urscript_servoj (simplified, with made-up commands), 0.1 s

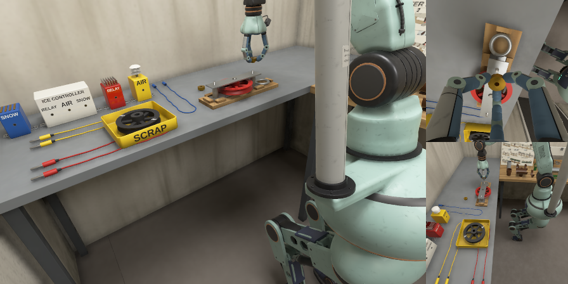R joints -2 11 96 0 61 -168, 466 18 930, 0 0 -100, -98 17 0, 25, tips 0 -21 145, 18 10 145, -17 10 145. Torso joints 135. Base. Camera -373 559 1180, 78 -32 -53, -42 -90 -8
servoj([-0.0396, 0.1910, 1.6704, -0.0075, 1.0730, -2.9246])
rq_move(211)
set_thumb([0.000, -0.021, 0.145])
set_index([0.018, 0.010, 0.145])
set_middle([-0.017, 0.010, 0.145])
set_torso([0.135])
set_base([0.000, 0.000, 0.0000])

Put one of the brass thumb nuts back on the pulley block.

servoj([-0.0401, 0.2072, 1.6739, -0.0090, 1.0625, -2.9232])
rq_move(237)
set_thumb([0.000, 0.004, 0.131])
set_index([-0.012, -0.008, 0.124])
set_middle([0.014, -0.007, 0.123])
set_base([0.000, 0.000, -0.0001])
